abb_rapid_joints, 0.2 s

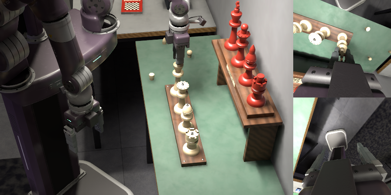R joints -8 12 29 126 0 13 8, 315 -151 202, 0 0 -100, 0 -100 0, 94. L joints 36 9 40 116 -1 14 -162, 281 348 186, 0 0 -100, -80 60 0, 23. Torso joints 806. Base. Camera 1049 -726 1163, -49 57 -66, 77 64 -2
T_ROB_R: MoveAbsJ [-8.2,12.1,28.7,126.3,0.0,12.9,8.1], vmax, fine, tool0;
T_ROB_R: g_MoveTo 94.0;
T_ROB_L: MoveAbsJ [35.5,9.2,40.0,116.1,-0.6,14.3,-162.1], vmax, fine, tool0;
T_ROB_L: g_MoveTo 23.0;
Set_torso [805.8];
Set_base [0.0,0.0,0.0];

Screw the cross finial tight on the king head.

T_ROB_L: MoveAbsJ [35.5,9.3,40.0,116.2,-0.6,14.4,-162.5], vmax, fine, tool0;
T_ROB_L: g_MoveTo 39.0;
Set_base [0.1,-0.1,0.0];
